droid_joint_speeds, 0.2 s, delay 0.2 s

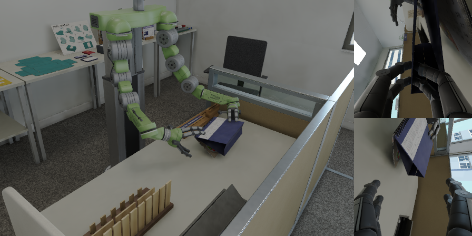R joints 27 -5 55 45 97 -99 -46, 617 -212 139, 56 74 -38, 31 24 92, 126, tips 18 -74 147, 18 74 147, -18 74 146, -18 -74 147. L joints 15 21 8 55 119 -91 -79, 658 104 136, 49 -87 0, 14 7 -99, 0, tips 18 4 144, 18 -6 145, -18 -7 145, -18 3 145. Torso joints 658. Base. Camera 1270 -1231 939, -53 70 -48, 78 62 4

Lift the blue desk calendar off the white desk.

[0.05, 0.14, 0.05, -0.24, 0.16, -0.04, 0.65, 0.00, 0.000, 0.000, 0.000, 0.000, 0.000, 0.000, 0.000, 0.000, 0.000, 0.000, 0.000, 0.000, -0.19, -0.42, 0.17, 0.46, -0.06, 0.90, 0.13, 1.00, 0.000, 0.000, 0.000, 0.000, 0.000, 0.000, 0.000, 0.000, 0.000, 0.000, 0.000, 0.000, 0.000, 0.000, 0.000, 0.00]
